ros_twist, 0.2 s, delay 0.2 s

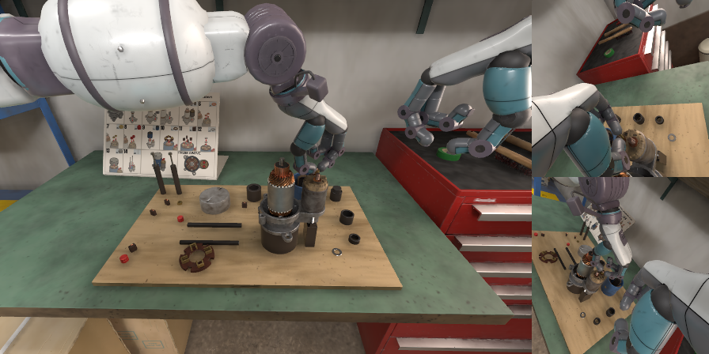R 570 -240 297, 0 0 -100, 84 54 0, 7, tips 24 39 134, 26 78 136, 9 54 93. L 677 -89 197, 1 6 -100, -59 81 5, 0, tips 24 -44 133, 27 -73 136, 9 -54 93. Base. Camera 256 2 436, 86 2 -52, 2 -100 0

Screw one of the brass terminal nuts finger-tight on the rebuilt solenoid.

right_twist: {linear: {x: 0.000, y: 0.000, z: 0.000}, angular: {x: 0.00, y: 0.00, z: 0.00}}
right_gripper: {position: 0.007}
right_thumb: {thumb_x: 0.000, thumb_y: 0.000, thumb_z: 0.000}
right_index: {index_x: 0.000, index_y: 0.000, index_z: 0.000}
right_middle: {middle_x: 0.000, middle_y: 0.000, middle_z: 0.000}
left_twist: {linear: {x: -0.002, y: -0.004, z: -0.004}, angular: {x: -0.01, y: 0.10, z: -1.54}}
left_gripper: {position: 0.000}
left_thumb: {thumb_x: 0.000, thumb_y: -0.016, thumb_z: -0.015}
left_index: {index_x: 0.000, index_y: 0.020, index_z: -0.018}
left_middle: {middle_x: 0.000, middle_y: 0.000, middle_z: -0.021}
cmd_vel: {linear: {x: 0.000, y: 0.000}, angular: {z: 0.00}}
